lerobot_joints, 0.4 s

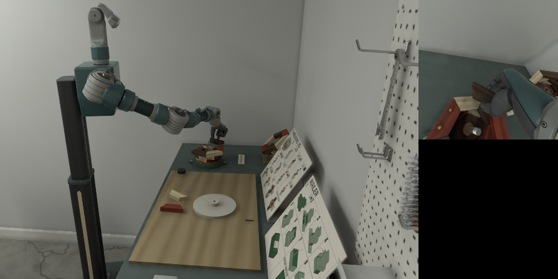R joints 61 -5 -77 52 62 -46 10, 592 243 976, -13 12 -98, 69 73 0, 17, tips 15 24 124, 15 68 125, 6 45 63, -10 43 56, -22 42 51. Torso joints 871. Base. Camera 335 -1541 1648, 12 93 -35, 99 -12 0
{"j1.pos": 61.0, "j2.pos": -5.0, "j3.pos": -76.6, "j4.pos": 51.7, "j5.pos": 61.7, "j6.pos": -45.8, "j7.pos": 10.1, "grip.pos": 18, "thumb_x.pos": 14.9, "thumb_y.pos": 24.2, "thumb_z.pos": 123.9, "index_x.pos": 15.3, "index_y.pos": 67.8, "index_z.pos": 125.1, "middle_x.pos": 6.2, "middle_y.pos": 44.7, "middle_z.pos": 62.7, "ring_x.pos": -10.2, "ring_y.pos": 42.6, "ring_z.pos": 55.9, "little_x.pos": -21.9, "little_y.pos": 41.6, "little_z.pos": 50.7, "t1.pos": 871.0, "forward.pos": 0.0, "left.pos": 0.0, "turn_left.pos": 0.0}

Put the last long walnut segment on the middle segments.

{"j1.pos": 61.8, "j2.pos": -4.8, "j3.pos": -80.8, "j4.pos": 50.7, "j5.pos": 64.6, "j6.pos": -42.9, "j7.pos": 10.7, "grip.pos": 2, "thumb_x.pos": 16.0, "thumb_y.pos": 39.0, "thumb_z.pos": 120.1, "index_x.pos": 16.7, "index_y.pos": 53.6, "index_z.pos": 121.5, "middle_x.pos": 6.2, "middle_y.pos": 44.7, "middle_z.pos": 62.6, "ring_x.pos": -10.7, "ring_y.pos": 42.2, "ring_z.pos": 56.4, "little_x.pos": -21.4, "little_y.pos": 41.6, "little_z.pos": 50.6, "t1.pos": 871.5, "forward.pos": 0.0, "left.pos": 0.1, "turn_left.pos": 0.0}
